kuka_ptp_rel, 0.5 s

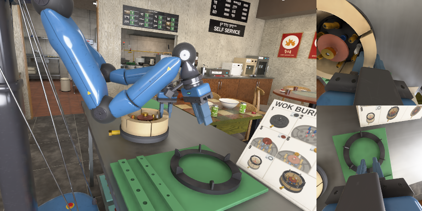R joints 32 20 115 0 -111 -32, 506 -479 1024, 34 -21 -91, -4 -98 21, 22. L joints -37 43 60 0 -103 111, 551 -141 927, 0 0 -100, 96 -28 0, 31. Torso joints 693. Base. Camera 91 -918 1226, 45 85 -27, 89 -45 7

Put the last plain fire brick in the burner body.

R: PTP_REL {A1 0.01, A2 0.04, A3 -0.12, A4 0.01, A5 0.05, A6 0.00}
R: GRIP(22.3)
L: PTP_REL {A1 -0.01, A2 -0.17, A3 -1.88, A4 0.01, A5 1.82, A6 0.12}
L: GRIP(0.0)
